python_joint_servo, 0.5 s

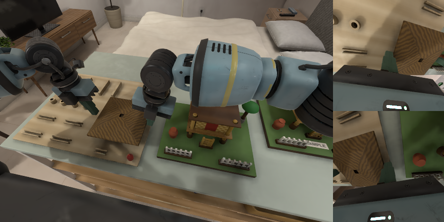R joints 120 0 -96 86 93 -73 86, 454 121 67, 0 19 -98, -1 -98 -19, 0. L joints 114 70 -88 113 -85 81 -137, 455 323 71, 1 -19 -98, -1 -98 19, 0. Torso joints 384. Base. Head 12 51. Camera 197 15 461, 61 13 -78, 20 -98 0
right.servo_j([2.099, 0.000, -1.673, 1.500, 1.621, -1.276, 1.501])
right.gripper.move(0.000)
left.servo_j([1.984, 1.217, -1.528, 1.978, -1.475, 1.410, -2.398])
left.gripper.move(0.000)
torso.move(0.384)
base.move(0.000, 0.000, 0.000)
head.move(0.201, 0.892)

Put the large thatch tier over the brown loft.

right.servo_j([2.090, -0.037, -1.671, 1.457, 1.616, -1.278, 1.497])
left.servo_j([1.968, 1.193, -1.529, 1.988, -1.490, 1.390, -2.373])
